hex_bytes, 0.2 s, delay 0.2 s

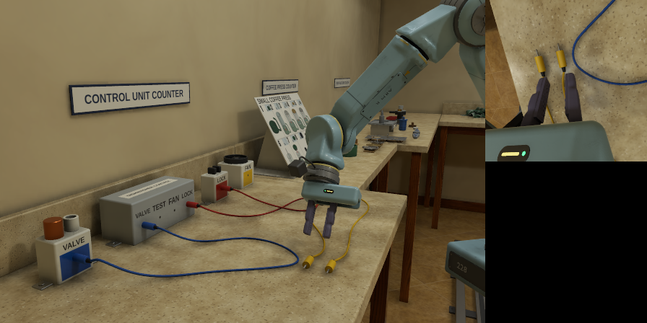R 127 279 713, -25 84 -49, -89 0 46, 25. Camera 336, 0 21 98, 100 0 0

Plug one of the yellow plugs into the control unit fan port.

80E80E8F181580C7B3A87
